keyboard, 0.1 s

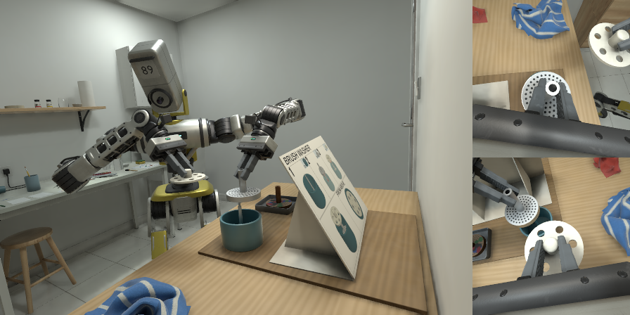R -156 147 733, 59 72 -36, -52 0 -85, 23. L 1 169 724, -53 73 -44, -64 0 77, 18. Base. Camera 375, -1 16 99, 100 9 0

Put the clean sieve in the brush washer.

R> x23 L> a4 f3 s3 x18
